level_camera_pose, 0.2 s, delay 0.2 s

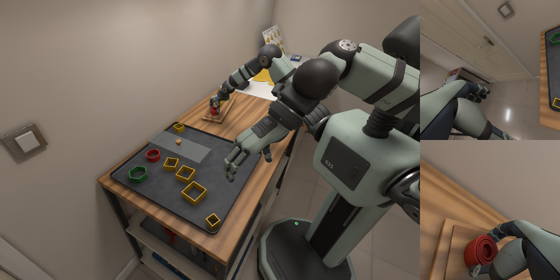R 27 645 1080, -2 100 -2, -53 0 85, 46, tips 13 10 105, 20 69 105, 5 69 105, -8 36 47. L 80 324 319, 0 100 0, 94 0 35, 81, tips 13 10 103, 18 -89 104, 3 -89 105, -11 -90 102. Base. Camera 1547, 0 63 78, 100 0 0
R507661520498600498447500585046t500500500i500500500m500500500r500500500 L520581330500600500594500535081t500500500i500500500m500500500r500500500 B500500500

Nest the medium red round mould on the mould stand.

R507661520498600498447500585050t500497500i500503500m500501500
